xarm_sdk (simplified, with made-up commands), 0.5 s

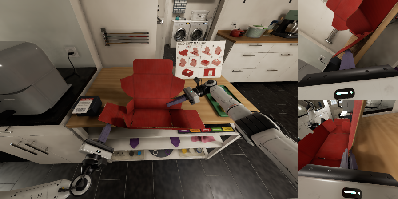R 576 -122 902, -11 89 -45, 97 -1 -26, 2. L 447 212 896, 99 -12 0, -9 -70 -71, 0. Base. Head 0 45. Camera 151 0 1363, 71 0 -70, 0 -100 0
right.set_servo_cartesian([576.4, -121.7, 901.6, -150.0, -58.9, 63.0])
right.set_gripper_position(16)
left.set_servo_cartesian([446.7, 211.8, 895.9, -90.2, -45.0, -96.6])
left.set_gripper_position(0)
base.move(0.0, 0.0, 0.0)
head.move(0.0, 44.7)

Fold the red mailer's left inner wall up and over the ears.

right.set_servo_cartesian([575.4, -120.8, 901.5, -150.4, -58.7, 63.8])
right.set_gripper_position(1)
left.set_servo_cartesian([472.4, 147.6, 956.9, -90.4, -45.1, -89.7])
base.move(0.0, 0.1, 0.0)
head.move(-0.2, 44.7)
